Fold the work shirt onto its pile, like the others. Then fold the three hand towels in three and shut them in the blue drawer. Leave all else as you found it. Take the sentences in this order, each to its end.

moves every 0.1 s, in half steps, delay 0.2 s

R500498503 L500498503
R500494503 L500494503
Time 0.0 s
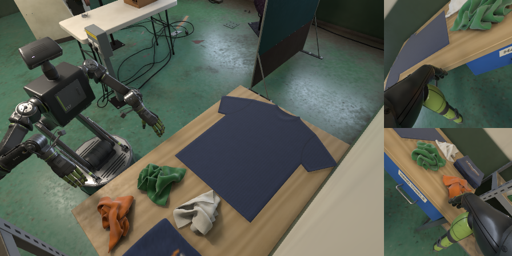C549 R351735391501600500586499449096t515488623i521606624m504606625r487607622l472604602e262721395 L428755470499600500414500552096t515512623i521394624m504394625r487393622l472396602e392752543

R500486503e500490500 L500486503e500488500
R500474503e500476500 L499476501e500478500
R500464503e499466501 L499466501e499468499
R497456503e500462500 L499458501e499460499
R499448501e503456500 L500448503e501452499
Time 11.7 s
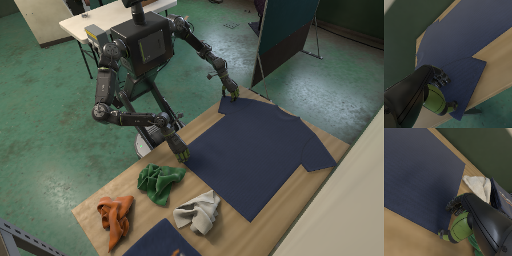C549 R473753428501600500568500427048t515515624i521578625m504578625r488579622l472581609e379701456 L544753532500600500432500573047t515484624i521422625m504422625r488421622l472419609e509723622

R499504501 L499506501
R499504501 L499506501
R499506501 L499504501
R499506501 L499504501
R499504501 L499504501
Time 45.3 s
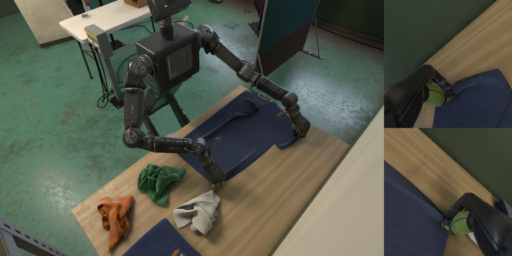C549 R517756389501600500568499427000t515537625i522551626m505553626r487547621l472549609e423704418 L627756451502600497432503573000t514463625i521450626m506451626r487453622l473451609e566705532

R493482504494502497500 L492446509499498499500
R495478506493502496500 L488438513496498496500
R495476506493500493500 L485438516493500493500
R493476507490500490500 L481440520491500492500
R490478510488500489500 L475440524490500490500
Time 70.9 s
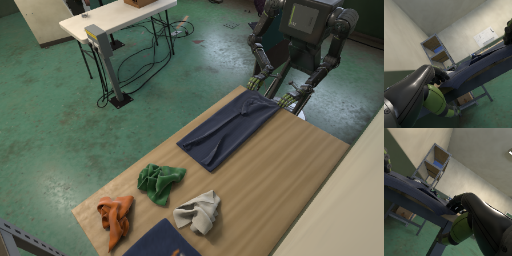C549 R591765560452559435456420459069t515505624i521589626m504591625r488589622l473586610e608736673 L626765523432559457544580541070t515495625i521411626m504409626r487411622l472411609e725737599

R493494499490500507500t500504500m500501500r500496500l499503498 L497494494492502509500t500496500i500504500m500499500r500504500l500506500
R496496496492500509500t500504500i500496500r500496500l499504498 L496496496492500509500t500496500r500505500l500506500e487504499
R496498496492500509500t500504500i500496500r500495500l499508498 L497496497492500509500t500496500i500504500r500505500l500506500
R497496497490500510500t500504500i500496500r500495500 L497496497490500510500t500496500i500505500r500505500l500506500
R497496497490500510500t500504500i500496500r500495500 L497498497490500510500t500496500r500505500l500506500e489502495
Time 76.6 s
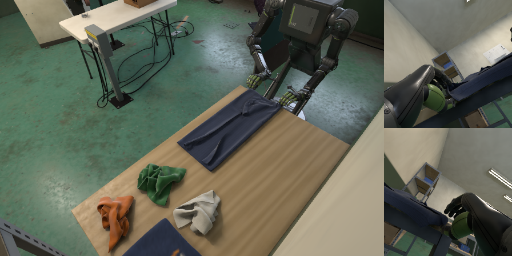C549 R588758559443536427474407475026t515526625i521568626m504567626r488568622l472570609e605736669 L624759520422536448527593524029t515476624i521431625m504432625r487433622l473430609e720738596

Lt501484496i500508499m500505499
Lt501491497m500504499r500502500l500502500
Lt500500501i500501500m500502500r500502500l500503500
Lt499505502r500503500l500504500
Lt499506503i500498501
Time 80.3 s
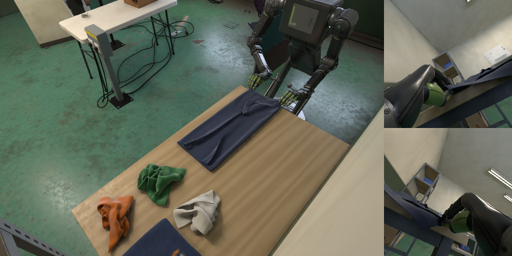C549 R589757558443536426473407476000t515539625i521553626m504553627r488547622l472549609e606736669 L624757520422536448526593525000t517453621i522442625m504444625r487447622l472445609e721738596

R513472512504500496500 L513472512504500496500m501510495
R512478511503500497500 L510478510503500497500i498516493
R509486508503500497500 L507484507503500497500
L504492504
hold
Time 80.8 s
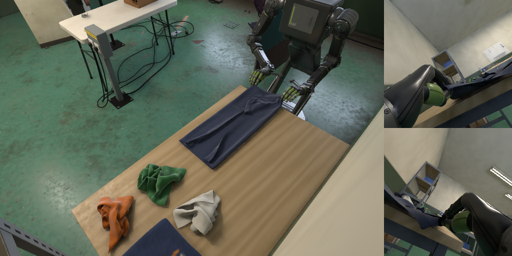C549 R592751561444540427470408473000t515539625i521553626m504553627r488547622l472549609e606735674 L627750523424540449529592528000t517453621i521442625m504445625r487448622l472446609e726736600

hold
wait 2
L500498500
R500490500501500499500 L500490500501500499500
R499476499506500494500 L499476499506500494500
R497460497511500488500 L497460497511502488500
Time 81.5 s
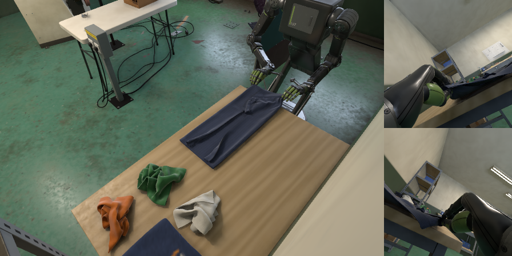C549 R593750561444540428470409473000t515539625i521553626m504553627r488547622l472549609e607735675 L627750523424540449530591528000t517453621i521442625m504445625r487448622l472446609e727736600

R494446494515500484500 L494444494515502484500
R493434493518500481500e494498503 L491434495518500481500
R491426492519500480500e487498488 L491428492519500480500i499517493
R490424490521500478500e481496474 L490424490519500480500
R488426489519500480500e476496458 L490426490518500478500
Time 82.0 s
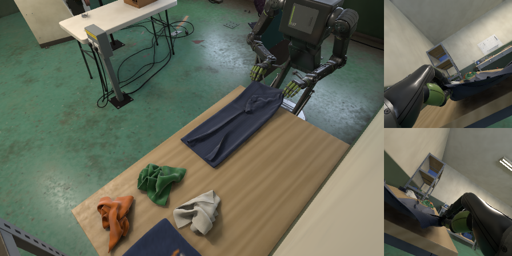C549 R592739560449554433460416463000t515539625i521553626m504553627r488547622l472549609e606735676 L626739522429554455540584537000t517453621i521442625m504445625r487448622l472446609e733735594

R487426488518500481500e472494446 L488428489516500480500
R485428486517500483500e468492434 L485428486518500481500
R484428485517498483500 L484428485517500483500
R483428483517498483500m500494497 L483428483517500483500
R483430483517500483500 L483430483517498483500
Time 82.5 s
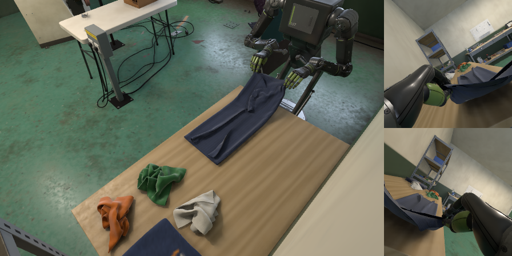C549 R588720557461572443446432451000t514544624i522554627m504546623r488547622l472549609e599733664 L623720520441573466554568550000t517453621i521442625m504445625r487448622l472446609e730736569

R483434483515500484500 L483436483514498483500
R485444486512500487500 L485444486511500486500
R490456490510500490500i497476489e472466446 L490456490510500490500
R494470494506500494500e471470470 L494470494507500493500
hold
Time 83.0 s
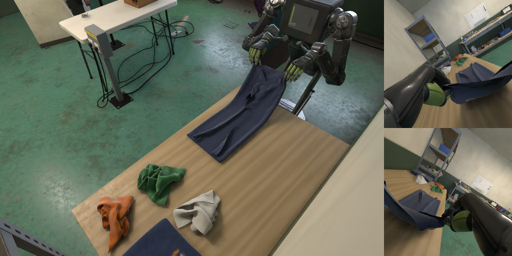C549 R584703553473585454437448442000t513546623i522554627m503546623r488547621l472549609e592727643 L619703515452585476563552558000t517453621i521442625m504445625r487448622l472446609e707732546

hold
hold
L501496501
hold
hold
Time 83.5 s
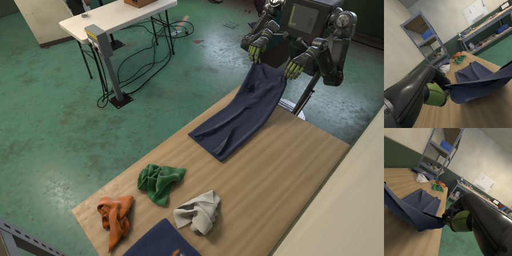C549 R583700552475587456436452440000t513546623i521554627m503546623r488547621l472549609e589723639 L618700515455587479565548559000t517453621i521442625m504445625r487448622l472446609e702730542

R499498504
hold
hold
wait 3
B499500500
B491500500
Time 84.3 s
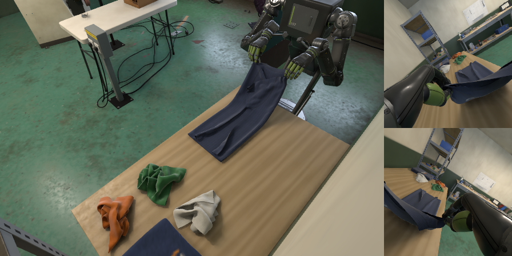C549 R583700552475587456436452440000t513546623i521554627m503546623r488547621l472549609e589723639 L618700514455587479565548559000t517453621i521442625m504445625r487448622l472446609e702730542

B478500500
B464500500
B453500500
B444500500
B440500500
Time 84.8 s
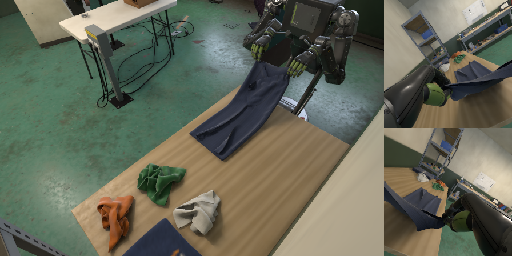C549 R591700559475587456436452440000t513546623i521554627m503546623r488547621l472549609e595723645 L625700521455587479565548559000t517453621i521442625m504445625r487448622l472446609e709730548

B440500500
R494500497 B444500500
B452500500
B463500500
B476500500
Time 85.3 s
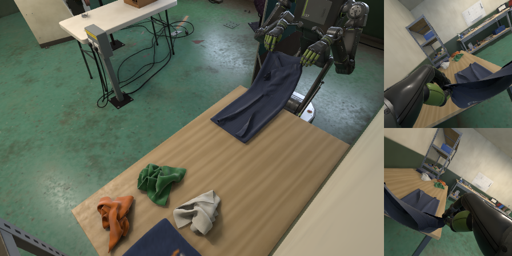C549 R614699581475586456436451440000t513546623i521554627m503546623r488547621l472549609e617723666 L649699543455587479565548559000t517453621i521442625m504445625r487448622l472446609e731730569

hold
hold
hold
hold
hold
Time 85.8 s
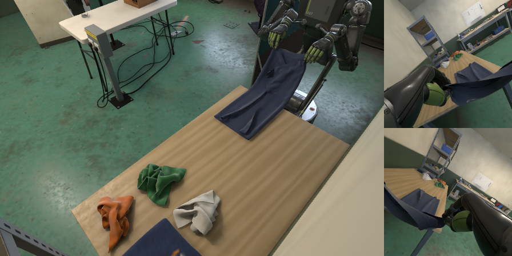C549 R620700586475587456436452440000t513546623i521554627m503546623r488547621l472549609e626723674 L655700549455587479565548559000t517453621i521442625m504445625r487448622l472446609e739730576

hold
hold
hold
hold
hold
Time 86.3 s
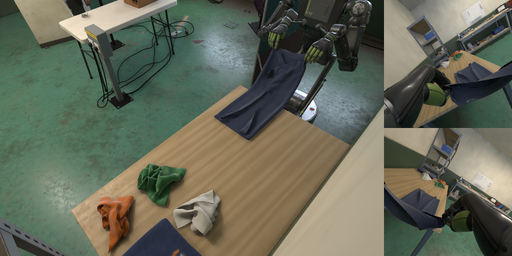C549 R620700587475586456436451440000t513546623i521554627m503546623r488547621l472549609e625723673 L655699549455587479565548559000t517453621i521442625m504445625r487448622l472446609e739730576

hold
B499500500
B490500500
B476500500
B464500500
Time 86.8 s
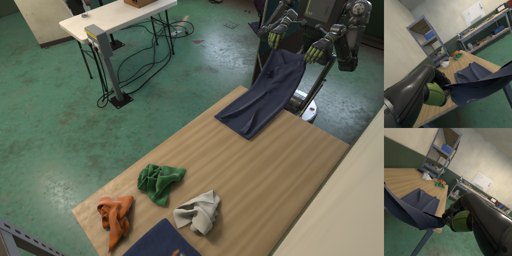C549 R620700587475587456436452440000t513546623i521554627m503546623r488547621l472549609e626723674 L655700549455587479565548559000t517453621i521441625m504445625r487448622l472446609e739730576

B462500500
B471500500
B487500500
hold
hold
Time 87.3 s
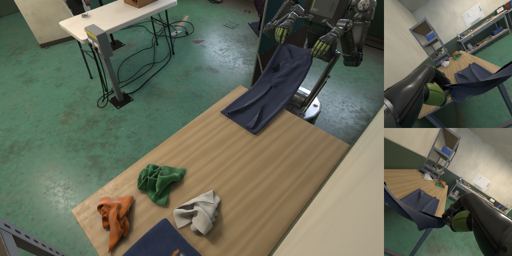C549 R634698600475586456436451441000t513546623i521554627m503546623r488547621l472549609e637723684 L669698562454586478564549559000t517453621i521442625m504445625r487448622l472446609e751730587

hold
hold
hold
hold
hold
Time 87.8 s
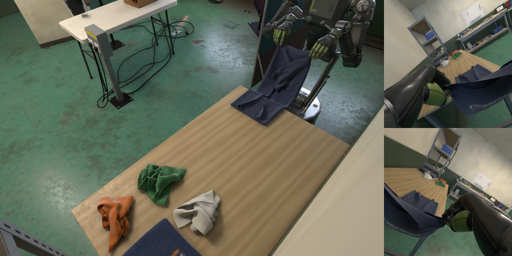C549 R631700597475587456436452440000t513546623i521554627m503546623r488547621l472549609e637723684 L666700559455587479565548559000t517453621i521441625m504445625r487448622l472446609e751730587

hold
hold
hold
hold
hold
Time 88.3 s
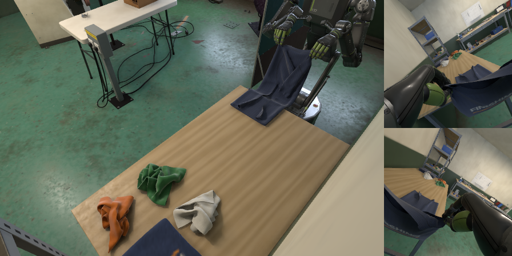C549 R631700597475587456436452440000t513546623i521554627m503546623r488547621l472549609e637723684 L666700560455587479565548559000t517453621i521441625m504445625r487448622l472446609e751730587

hold
hold
hold
hold
hold
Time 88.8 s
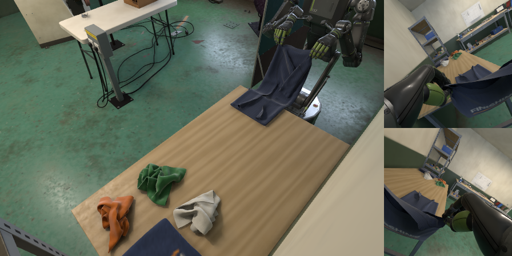C549 R632700597475587456436452440000t513546623i521554627m503546623r488547621l472549609e637723684 L667700560455587479565548559000t517453621i521441625m504445625r487448622l472446609e751730587

hold
hold
hold
hold
hold
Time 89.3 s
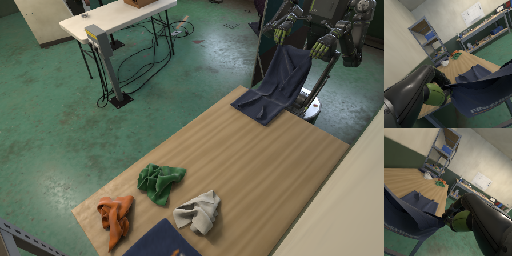C549 R632700597475587456436452440000t513546623i521554627m503546623r488547621l472549609e637723684 L667700560455587479565548559000t517453621i521441625m504445625r487448622l472446609e751730587

hold
hold
hold
hold
hold
hold
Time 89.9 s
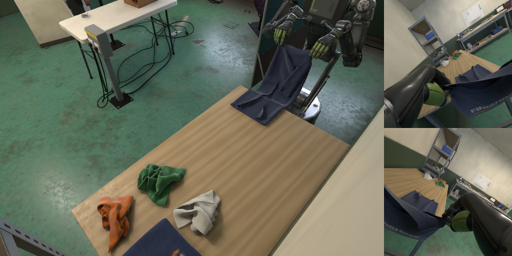C549 R632700597475587456436452440000t513546623i521554627m503546623r488547621l472549609e637723684 L667700560455587479565548559000t517453621i521441625m504445625r487448622l472446609e751730587

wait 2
B504500500
B511500500
B520501500
B528501500
R496502496 B536501500
B542502500
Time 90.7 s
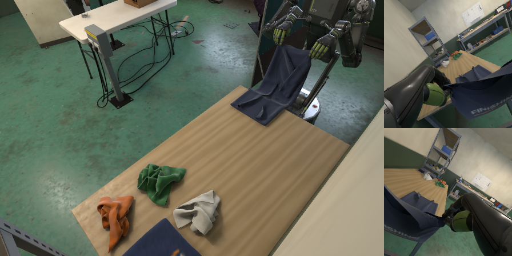C549 R629699595475586456436451441000t513546623i521554627m503546623r488547621l472549609e634723681 L664699557455587478564548559000t517453621i521441625m504445625r487448622l472446609e748730584

B548502500
B552502500
B556502500
B559502500
B560502500
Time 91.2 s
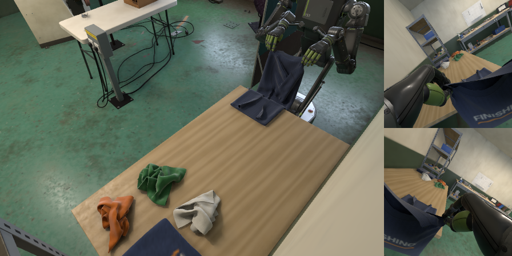C549 R612700578475586456436451440000t513546623i521554627m503546623r488547621l472549609e618723665 L647699540455587479565548559000t517453621i521441625m504445625r487448622l472446609e731730568

B560502500
B559502500
B557502500
B554502500
B550501500
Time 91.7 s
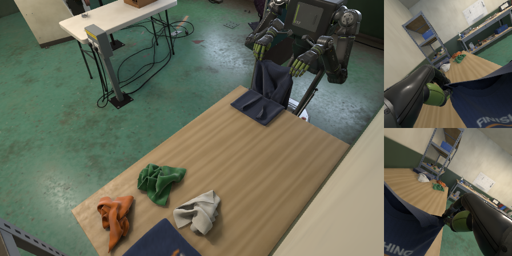C549 R589700555475587456436452440000t513546623i521554627m503546623r488547621l472549609e595723642 L624700517455587479565548559000t517453621i521441625m504445625r487448622l472446609e708730545

B544501500
B538501499
B531501499
B523501500
B515501501
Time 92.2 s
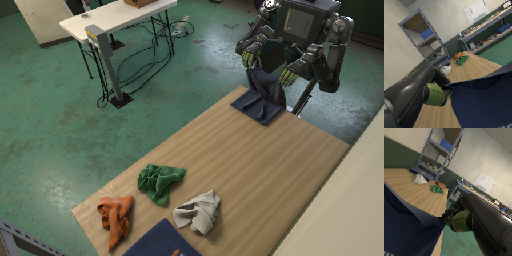C549 R571700537475587456436452440000t513546623i521554627m503546623r488547621l472549609e577723624 L606700499455587479565548559000t517453621i521441625m504445625r487448622l472446609e690730527

B507500500
hold
hold
hold
hold
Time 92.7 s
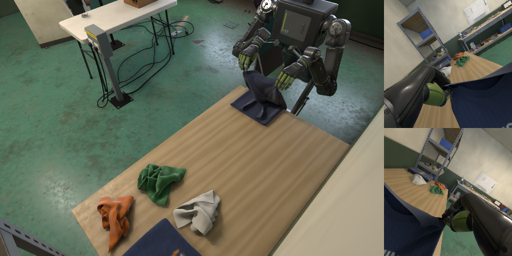C549 R566700532475587456436452440000t513546623i521554627m503546623r488547621l472549609e572723619 L601700494455587479565548559000t517453621i521441625m504445625r487448622l472446609e685730522

hold
hold
hold
hold
R494508497504500496500 L496508496504500496500
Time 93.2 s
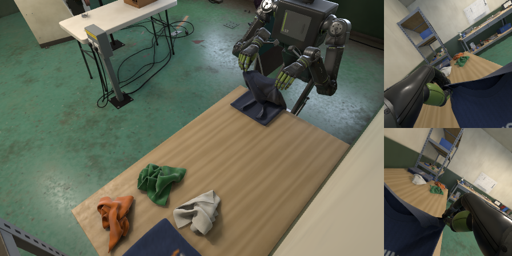C549 R566700532475587456436452440000t513546623i521554627m503546623r488547621l472549609e572723619 L601700494455587479565548559000t517453621i521441625m504445625r487448622l472446609e685730522

R488522489508500491500 L488522489508500491500
R483536484514500485500e480484498 L480536484514500485500
R477544481518500481500e473478497 L478546479518500481500
R473552480519500480500t506530484e486486492 L477552478519498480500
R477556478519500477500e500494486 L477556478521498478500
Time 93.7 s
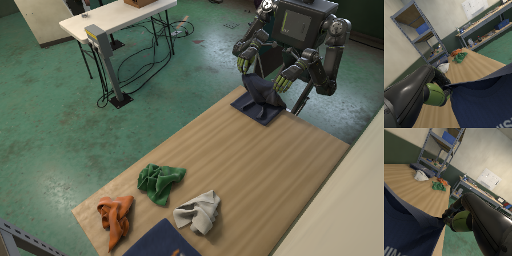C549 R564705530481590462433459438000t513546623i521554627m503546623r488547621l472549609e570722619 L598704492461591484568540562000t517452620i521441625m504445625r487448622l472446609e683729521

R480558481521500475500e495490485 L480560481522500477500
R481560482522500477500e481480488 L481560482522500477500
R481562485522500477500e484480488 L483560484521500478500
R483562486522500477500e485478486 L483562484521500478500
R485562486522500477500e485476483 L484564485522498477500
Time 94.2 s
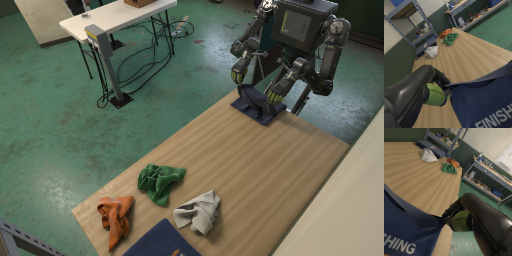C549 R558721525501598481427488432000t513547623i521555627m503546623r488547621l472549609e567718616 L593721487481598503573512567000t517452620i521441625m504445625r487448622l472446609e676726518

R484564488521500478500e492482479 L485564486522498477500
R487562490521500478500 L488560489519500477500
R491556492516500480500 L490556490516500480500t502479489
R494544495512500484500 L493544493514500485500
R494532497511500488500 L497532497510500490500
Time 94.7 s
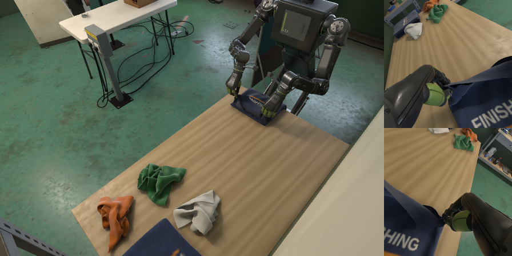C549 R554739521523597501428518433000t514547623i522555627m503546623r488547621l472549609e565713611 L589739484503597523572482567000t517452620i521441625m504445625r487448622l472446609e668722516

R497514500 L500514500505500494500l501501500
hold
Lr500501500
L500498503
hold
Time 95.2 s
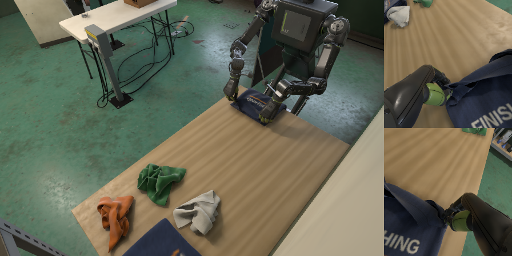C549 R553746520532594509430530435000t514548623i522556627m503546623r488547621l472549609e566712607 L588746483512594531570470565000t517452621i521441625m504445625r487448622l473447609e664720515

hold
hold
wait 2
R504486504497500503500 L504484507497500503500
R509472508495502506500 L507470510495500506500
R515456514492500509500 L515456514490500510500
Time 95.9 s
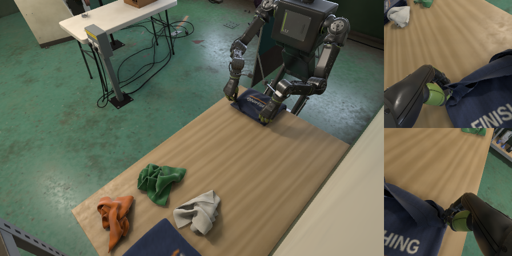C549 R553746521531595509430529435000t514548623i522556627m503546623r488547621l472549609e566712607 L588746483511594531570470565000t517452621i521441625m504445625r487449622l473447609e664720515

R516446518489500512500e481494520 L520446516489500512500
R520440522488500516500e471488528 L525440521488500513500
R525440523488500516500e477492525 L525440526486500515500
R528444526486500515500 L526444528486500515500
R531448529488500513500 L529448527486500515500
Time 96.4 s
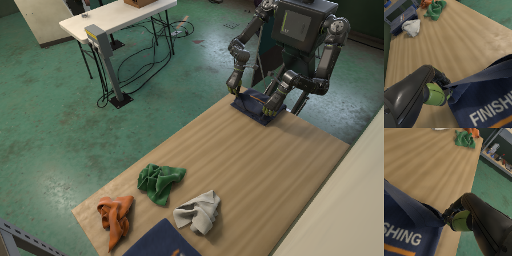C549 R557735524522598501428517433000t514548623i522556627m503546623r488547621l472549609e562712612 L592735486502597523572483567000t517452621i521441625m504445625r487449622l473447609e670723516

R532454530488500513500 L532454530488500513500
R533458532488500513500 L534458534489500512500
R536462534489500512500 L535462536489500512500m501510495
R539464537490500510500 L536464537490500510500
R542466540492500509500 L541466541492502509500
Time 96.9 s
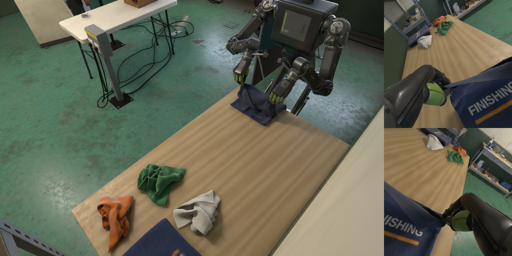C549 R564722531509599488427498432000t513548623i522555627m503546623r488547621l472549609e560713618 L599722493489599510573501568000t517452621i521441625m504445625r487449622l473447609e677727518

R544468541492500509500 L544468544492502509500
R544474541492500509500 L545474543492500509500
R542480540492500509500 L542478540492500509500
R535484533493500507500e500502506 L534484534493500507500
R526490525497500506500 L522490523496500504500
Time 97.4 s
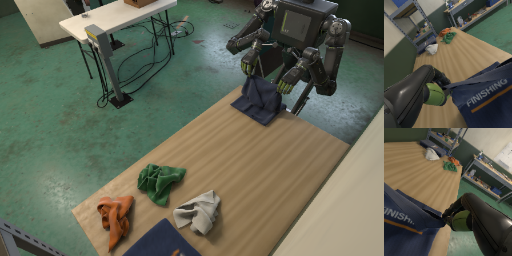C549 R575714541500598479427486433000t513547623i522555627m503546623r488547621l472549609e561715621 L610714503479598501572515568000t517452621i521441625m504445625r487449622l473447609e685730522

R513494515 L510496512
R504498507500500500500
L501498501
hold
R501496501
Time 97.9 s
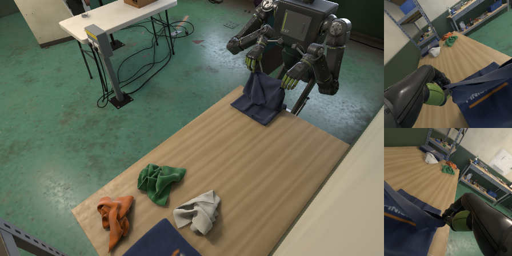C549 R581712546496597476428480434000t513548623i522555627m503546623r488547621l472549609e562716622 L615712508476597498572520567000t517452621i521441625m504445625r487449622l473447609e689731524

hold
hold
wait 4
R497488497497500503500 L496488499497500503500
R493476493495500506500 L493476496495500506500
R487462488492498509500 L490462490492500509500
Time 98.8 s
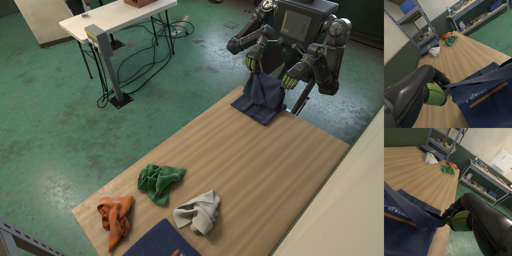C549 R581712546496597476428481434000t513548623i522555627m503546623r488547621l472549609e562716621 L615712508476597498572519567000t517452621i521441625m504445625r487449622l473447609e689731524

R481452485490498510500 L485450486490500510500
R478446482488500510500 L481444485489500512500
R480444481488500510500 L480444484486500512500
R480444481488500513500 L480446484486502512500
R481446482486500515500 L481448482488500513500
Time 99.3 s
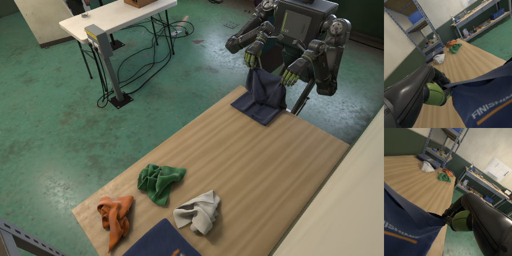C549 R576701542489594469430470435000t513548623i522555627m503546623r488547621l472549609e559711618 L611701504468594491570530565000t517452621i521441625m504445625r487449622l473447609e683728519

R484458488489500512500 L484458485490500513500
R488470492493500507500e489482497 L490470490492500509500
R494484497496500504500e492488500 L496482496496500504500
R500494500
L500498503
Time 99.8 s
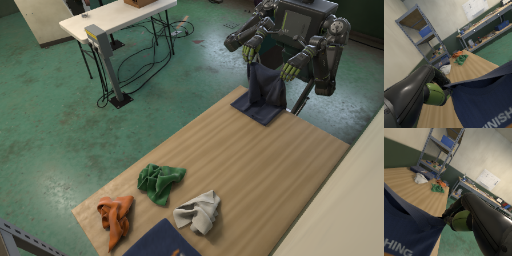C549 R571689537479589460434457438000t513548623i522555627m503546624r488547621l472549609e556705614 L606690499459589482566543561000t517452621i521441625m504445625r487449622l473447609e678724515

hold
hold
hold
hold
R503498503
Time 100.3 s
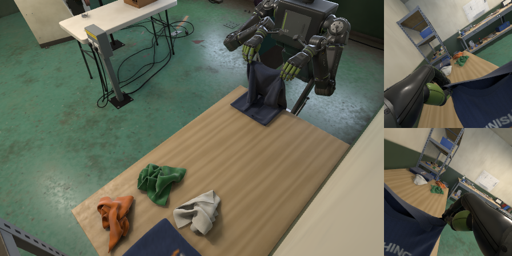C549 R571689536478589460434456439000t513550622i522554627m502547624r488547621l472549609e555705614 L606689499458589482566544561000t517452621i521441625m504445625r487449622l473447609e677724514

Rt506522487
Ri498481491
hold
Rt503496502i500497499m502501500r500504500l500502500
Rt503495502i500498499l500504500
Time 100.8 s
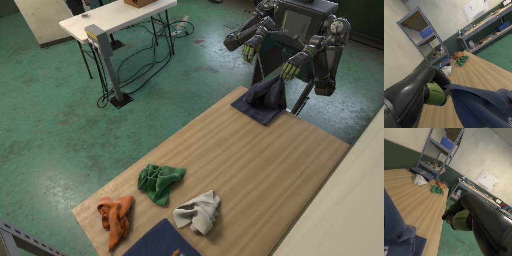C549 R571689536479589460434456439000t513554621i521550625m502548624r488547621l472549609e555705614 L606689499458589482566544561000t517452621i521441625m504445625r487449622l473447609e677724514

Rt503497502i499497499m502500500
Rt503507497i498491496m501497498
Rt502505497i499491497m500497499 B493500500
Rt500496500i500496499m500499500 B480500500
Rt500493501i500499500m500500501 B465500500
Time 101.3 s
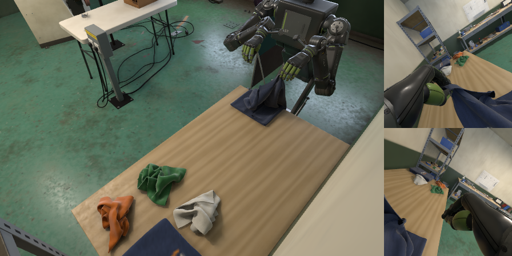C549 R571689536479589460434456439000t514553621i522552626m504550625r488551621l472553609e555705614 L606689499458589482566544561000t517452621i521441625m504445625r487449622l473447609e677724514

Rt499490502i500501500m500502501 B453500500
Rt499492501m500502501 B445500500
Rt498494501i501500500 B444500500
Rt498496500m500502501 B449500500
Rt498496501 B460500500
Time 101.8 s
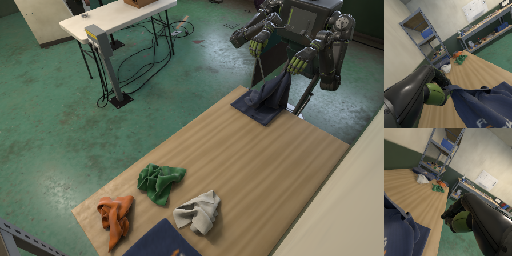C549 R586688550478589459434456439000t514549620i523550626m503548625r488551622l472553609e570705627 L621689513458589481566544561000t517452621i521441625m504445625r487449622l473447609e692724528

R491504495 B475500500
Rt497495500i500502500m499503501 B490500500
hold
Ri501503501
Rt497495501
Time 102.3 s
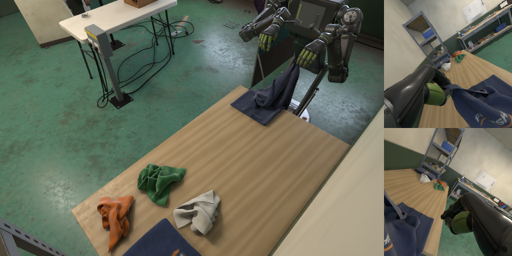C549 R600688563478589459435456439000t514549619i524550626m503548624r488551621l472553609e583705640 L635688526458589481566544561000t517452621i521441625m504445625r487449622l473447609e705724540

Ri502504501
hold
hold
hold
Rt496496501
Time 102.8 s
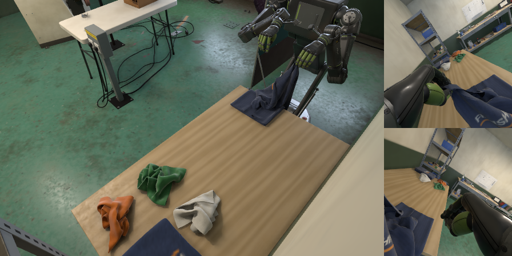C549 R599689562478589460434456439000t514547618i525551626m503547624r488551622l472553609e583705640 L633689525458589481566544561000t517452621i521441625m504445625r487449622l473447609e705724540

hold
hold
hold
hold
hold
